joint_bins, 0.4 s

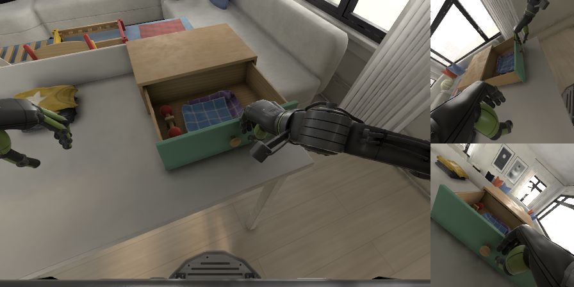R joints 61 51 -69 136 34 -69 56, 425 -87 968, 23 12 -97, 85 46 26, 8, tips 15 35 124, 21 58 125, 4 59 125, -13 59 122, -28 61 109. L joints 117 102 -94 135 106 -73 -5, 305 313 1061, 0 -1 -100, -76 65 0, 42, tips 15 -19 124, 21 -75 125, 4 -75 126, -13 -76 122, -28 -77 109. Torso joints 418. Base. Head 0 54. Camera 94 1 1377, 59 0 -81, 0 -100 0

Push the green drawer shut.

126 126 126 123 124 131 127 24 128 128 128 128 128 128 128 129 129 128 128 128 128 128 128 128 128 128 128 128 128 128 111 128 128 128 128 128 128 128 128 128 128 128 128 128 128 128 128 128 128 128 128 128
